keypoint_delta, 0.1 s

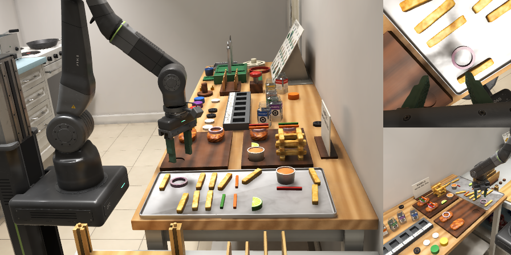R -80 501 1162, 0 100 0, -65 0 -76, 59. Base. Camera 580, -3 34 94, 100 9 0

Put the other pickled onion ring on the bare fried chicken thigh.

R499490496500500500501500499 B500500500
